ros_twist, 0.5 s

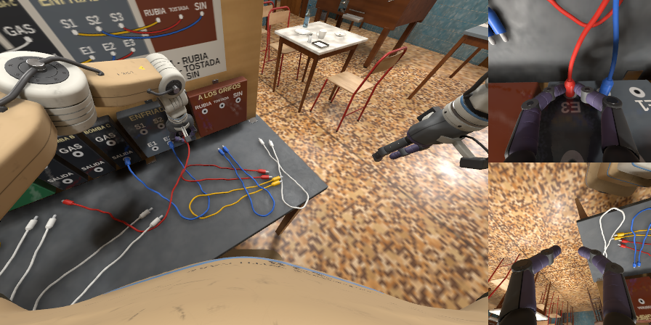R 345 -367 240, 20 3 -98, -17 99 0, 27, tips 0 -22 146, 0 22 146. L 561 238 83, 26 17 -95, -52 85 1, 10, tips 0 14 145, 0 -12 146. Base. Head 0 54. Camera 91 -3 567, 59 0 -81, 0 -100 0

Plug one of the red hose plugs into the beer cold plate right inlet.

right_twist: {linear: {x: -0.001, y: 0.000, z: 0.000}, angular: {x: 0.00, y: 0.00, z: 0.00}}
right_gripper: {position: 0.027}
right_thumb: {thumb_x: 0.000, thumb_y: 0.000, thumb_z: 0.000}
right_index: {index_x: 0.000, index_y: 0.000, index_z: 0.000}
left_twist: {linear: {x: -0.031, y: -0.019, z: 0.048}, angular: {x: 0.00, y: 0.00, z: 0.00}}
left_gripper: {position: 0.027}
left_thumb: {thumb_x: 0.000, thumb_y: 0.039, thumb_z: 0.011}
left_index: {index_x: 0.000, index_y: -0.050, index_z: 0.015}
cmd_vel: {linear: {x: 0.000, y: 0.000}, angular: {z: 0.000}}
head: {pan: 0.00, tilt: 0.00}
